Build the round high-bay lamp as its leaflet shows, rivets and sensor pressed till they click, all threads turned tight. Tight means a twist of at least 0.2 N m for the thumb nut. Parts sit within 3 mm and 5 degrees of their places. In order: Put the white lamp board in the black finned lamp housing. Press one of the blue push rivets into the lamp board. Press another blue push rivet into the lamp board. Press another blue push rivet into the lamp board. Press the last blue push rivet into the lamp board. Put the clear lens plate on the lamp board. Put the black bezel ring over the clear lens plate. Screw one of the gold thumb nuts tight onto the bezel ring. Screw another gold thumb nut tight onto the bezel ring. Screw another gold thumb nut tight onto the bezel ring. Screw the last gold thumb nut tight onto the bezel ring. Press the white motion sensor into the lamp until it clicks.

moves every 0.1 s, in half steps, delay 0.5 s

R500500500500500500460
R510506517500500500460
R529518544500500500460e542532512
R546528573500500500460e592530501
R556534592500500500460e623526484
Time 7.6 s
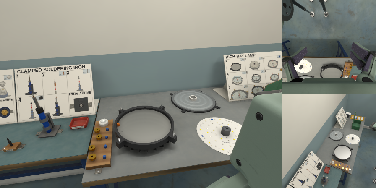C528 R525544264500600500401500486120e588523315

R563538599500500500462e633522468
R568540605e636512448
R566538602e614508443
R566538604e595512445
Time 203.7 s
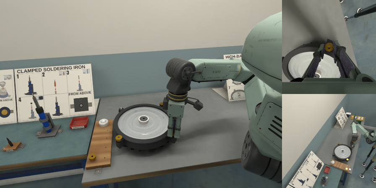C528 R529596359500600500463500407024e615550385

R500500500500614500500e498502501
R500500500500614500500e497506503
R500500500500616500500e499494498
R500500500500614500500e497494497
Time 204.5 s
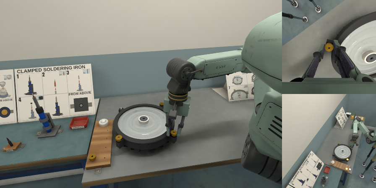C528 R529596358500600500413500550024e618538379

R500498502500616500500e499510506
R500498502500616500500e500500500
R500498502500614500500e500496498
R500498502500600500500e502496499
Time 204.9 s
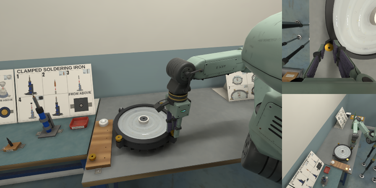C528 R529596358500600500482500598024e618537379

R500498502500578500500e499506504
R500498502500548500500
hold
hold
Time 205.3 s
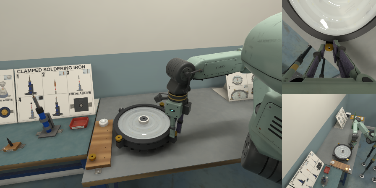C528 R529596358500600500563500578024e617538380

R500498500500548500500e498502501
R500498500500596500500e500496498
R500500500502610500500e503494497
R500500500502612500500e501494496
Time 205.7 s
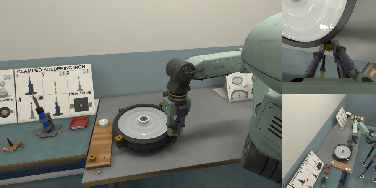C528 R529596358500600500595500531024e617538380

R500500500500616500500e502484492
R500500500498608500500
R500500500500566500500
R500500500500524500500
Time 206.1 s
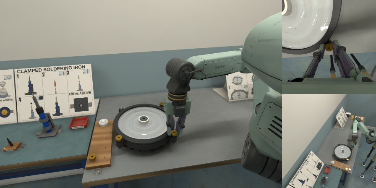C528 R529596358500600500600500505024e617538380

hold
hold
hold
hold
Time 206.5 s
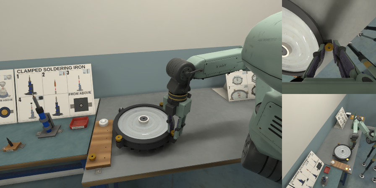C528 R529596359500600500570500429024e618533377

hold
hold
R500502500500500500510
R500502500500500500508
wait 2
R500500500500492500500
R500500498500476500500e497520512
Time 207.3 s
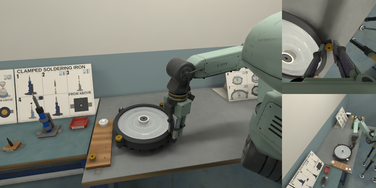C528 R529596359500600500555500417024e618531376

R500500498500454500500
R500500500500426500500
R500500502500408500500e489556528
R500500500500404500500
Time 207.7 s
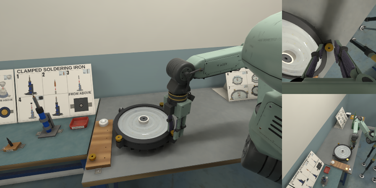C528 R529596359500600500555500417032e618531376

R500500500500404500500
R500500500500402498500
R498502500500424498480e491524514
R500502500500466500500
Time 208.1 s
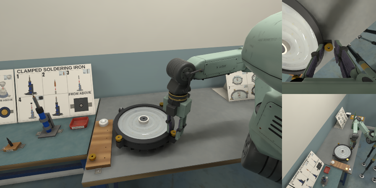C528 R529596358500600500581500441032e618538380

hold
R500500500500500500500
hold
hold
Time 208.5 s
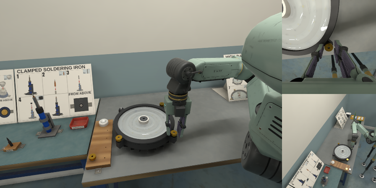C528 R529596358500600500599500510032e615549385

R500500500500526500500
R500500500500570500500
R500500500500602500500
R500498498500614498500e511432470
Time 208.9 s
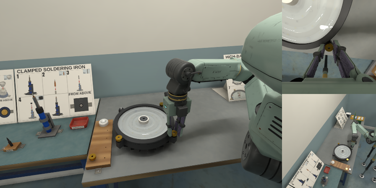C528 R529596358500600500597500525024e614550385

R502498500500614498500
R500498500500616500500e507432463
R500498498500590500500
R500498500500544500500
